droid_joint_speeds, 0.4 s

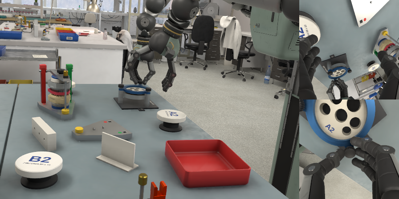R joints 114 13 -133 90 -52 22 -165, 578 -102 944, 2 1 -100, 88 -48 1, 17, tips 0 -17 145, 23 11 145, 0 18 147, -23 11 145. L joints 89 55 -81 107 -75 -6 -41, 598 229 1034, 35 -22 -91, 93 1 36, 109, tips 0 64 145, 23 -63 146, 0 -63 146, -23 -63 146. Torso joints 762. Base. Camera 737 1217 1241, -14 -95 -27, -99 13 8

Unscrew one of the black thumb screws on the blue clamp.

[-0.01, 0.01, 0.03, -0.01, -0.04, -0.01, 0.14, 0.85, 0.000, -0.015, 0.005, 0.000, 0.003, -0.001, 0.000, 0.024, 0.005, 0.000, 0.003, 0.000, 0.00, 0.00, 0.00, 0.00, 0.00, 0.00, 0.00, 0.14, 0.000, 0.000, 0.000, 0.000, 0.000, 0.000, 0.000, 0.000, 0.000, 0.000, 0.000, 0.000, 0.000, 0.000, 0.000, 0.000]
